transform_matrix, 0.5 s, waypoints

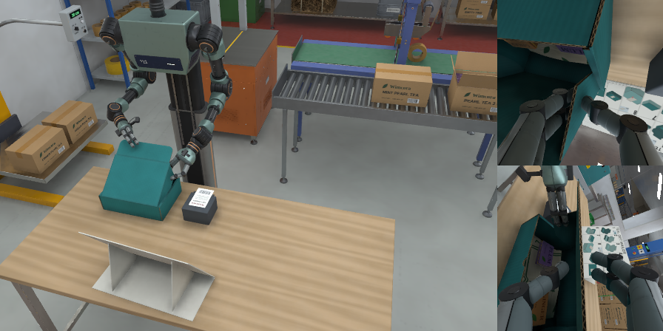R 372 -48 224, 59 74 -31, 47 0 88, 28, tips 0 -23 145, 12 22 147, -12 22 147. L 438 140 131, 81 -38 -45, 31 93 -22, 0, tips 0 8 144, 12 -5 146, -12 -7 146. Base. Camera 1692 905 1297, -75 -24 -62, -28 96 -4
right matrix: -0.657 0.469 0.591 0.372 0.668 -0.002 0.744 -0.048 0.350 0.883 -0.312 0.224; gripper: 0.028; thumb: 0.000 -0.023 0.145; index: 0.012 0.022 0.147; middle: -0.012 0.022 0.147
left matrix: -0.501 0.306 0.809 0.438 -0.043 0.925 -0.377 0.140 -0.864 -0.224 -0.450 0.131; gripper: 0.000; thumb: 0.000 0.008 0.144; index: 0.012 -0.005 0.146; middle: -0.012 -0.007 0.146
base: 0.000 0.000 0.000

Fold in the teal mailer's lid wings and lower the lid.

right matrix: -0.659 0.468 0.588 0.373 0.667 0.003 0.745 -0.048 0.347 0.884 -0.315 0.224; gripper: 0.015; thumb: 0.000 -0.016 0.145; index: 0.012 0.014 0.146; middle: -0.012 0.016 0.147
left matrix: -0.506 0.307 0.806 0.438 -0.044 0.924 -0.379 0.139 -0.862 -0.227 -0.454 0.130; thumb: 0.000 0.011 0.144; index: 0.012 -0.007 0.146; middle: -0.012 -0.009 0.146
base: 0.000 -0.001 -0.001
